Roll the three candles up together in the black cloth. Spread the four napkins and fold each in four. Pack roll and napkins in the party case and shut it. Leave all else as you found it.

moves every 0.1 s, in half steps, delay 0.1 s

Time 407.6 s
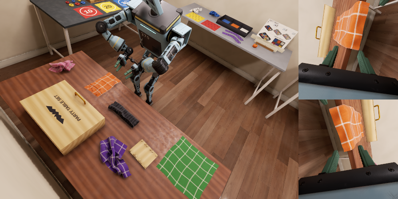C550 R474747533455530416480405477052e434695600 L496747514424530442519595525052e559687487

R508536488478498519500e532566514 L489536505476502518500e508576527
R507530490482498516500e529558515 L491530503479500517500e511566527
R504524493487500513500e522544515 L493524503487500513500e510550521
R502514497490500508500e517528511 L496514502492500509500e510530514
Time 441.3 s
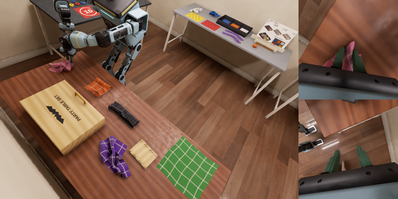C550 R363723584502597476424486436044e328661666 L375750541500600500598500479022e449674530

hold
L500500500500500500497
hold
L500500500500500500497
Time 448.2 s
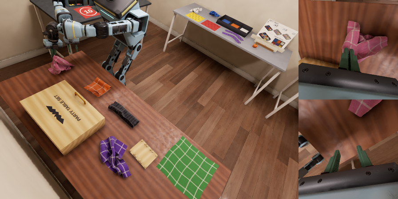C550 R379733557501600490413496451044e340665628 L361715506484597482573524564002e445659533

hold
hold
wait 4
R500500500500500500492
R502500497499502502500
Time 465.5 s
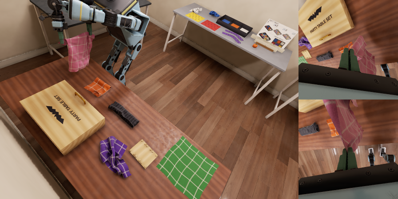C550 R430667526513593467424531557002e375639599 L395667485511593465485537592002e463632525

R531502473495498494500 L531502473495498494500
R526502476 L525502478496498495500
R517502485497500498500 L517502485498498496500
R511500491497500498500 L512502489497500498500
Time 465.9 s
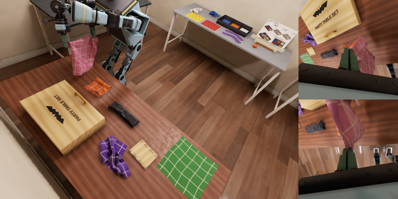C550 R436668520517592464425536556002e379640597 L402668480515591462485540590002e466632523

R505500496 L505500496498500499500
hold
hold
hold
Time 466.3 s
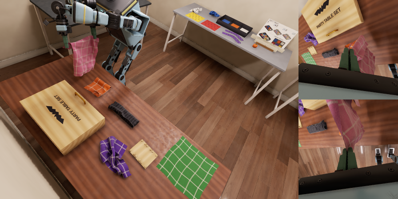C550 R437668519518591463425537555002e380640597 L403668479516591461486541590002e467632522

hold
hold
B500502500
B500508499
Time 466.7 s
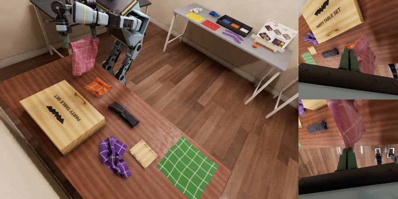C550 R437668519518591463425537555002e380640596 L403668479516591461486541590002e467632522

B500515499
B500519499
B501516499
hold
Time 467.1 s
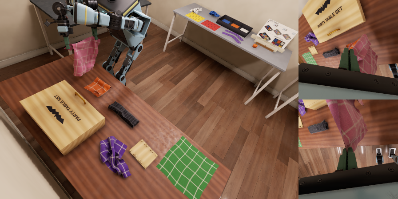C550 R442668515518591463425537556002e385640592 L407668475516591461486541590002e472632517

hold
hold
hold
hold
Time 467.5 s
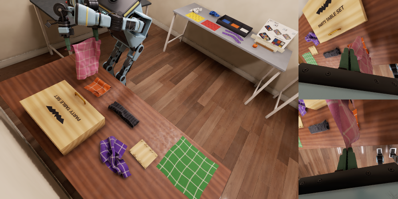C550 R442668515518591463426537556002e385640592 L407668475516591461486541590002e472632517

hold
hold
hold
hold
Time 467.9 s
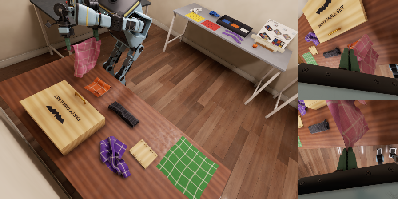C550 R442668515518591463425537556002e385640592 L407668474516591461486541590002e472632517

hold
hold
hold
hold
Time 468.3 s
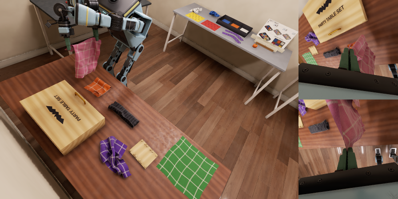C550 R442668515518591463425537556002e385640592 L407668474516591461486541590002e472632517

hold
hold
hold
hold
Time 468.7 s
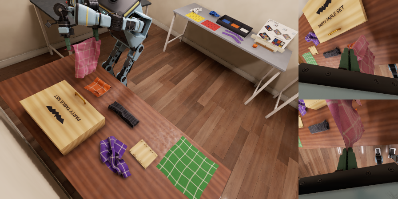C550 R442668515518591463425537556002e385640592 L407668474516591461486541590002e472632517

hold
hold
hold
hold
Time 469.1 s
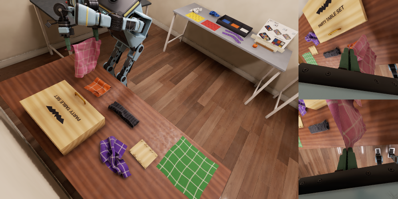C550 R442668515518591463425537556002e385640592 L407668474516591461486541590002e472632517

hold
hold
hold
hold
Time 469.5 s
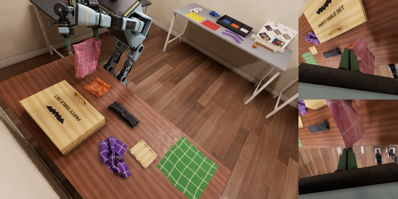C550 R442668515518591463425537556002e385640592 L407668474516591461486541590002e472632517

hold
hold
hold
hold
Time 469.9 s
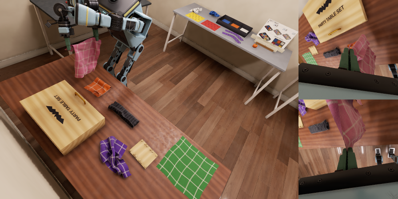C550 R442668515518591463425537556002e385640592 L407668474516591461486541590002e472632517

hold
hold
hold
hold
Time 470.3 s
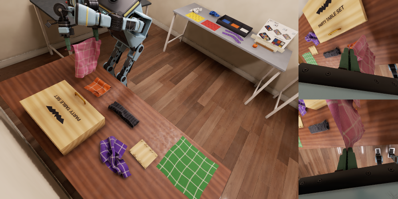C550 R442668515518591463425537556002e385640592 L407668474516591461486541590002e472632517

hold
hold
hold
hold
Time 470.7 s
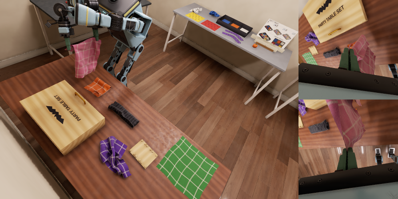C550 R442668515518591463425537556002e385640592 L407668474516591461486541590002e472632517

hold
hold
L500500500501502498500
L500500500501506498500
R500502500 L500502500501512496500
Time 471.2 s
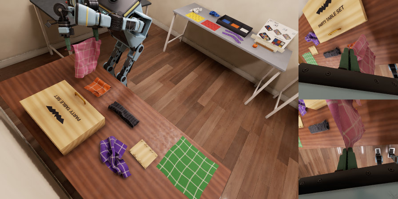C550 R442668515518591463425537556002e385640592 L407668474516591461487541590002e471632517

R502502501 L501502498503516492500
R502502501 L500502500504520491500
R502502501 L500502500504522491500
R501504503 L500504500502524489500
